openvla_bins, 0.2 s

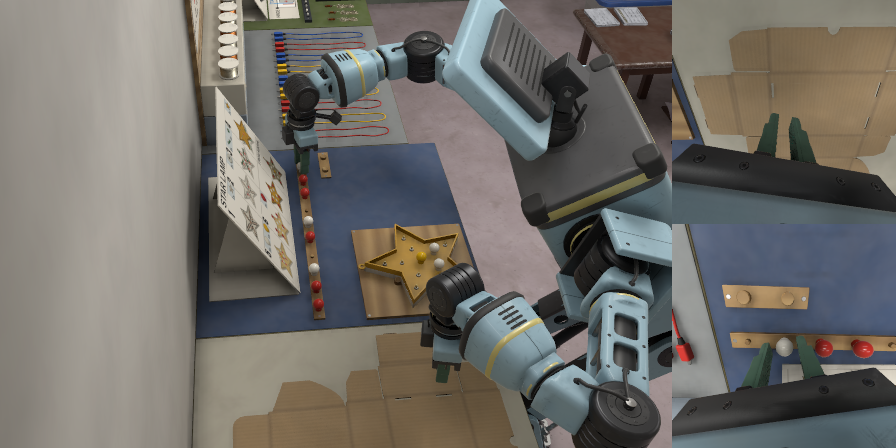R -87 -151 1951, -3 75 67, 36 63 -69, 35. L 189 260 1376, -1 74 67, -13 66 -74, 16. Base. Camera 1222, 1 -74 -67

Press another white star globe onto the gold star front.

128 128 128 128 128 128 80 128 128 128 128 128 128 38 128 128 128
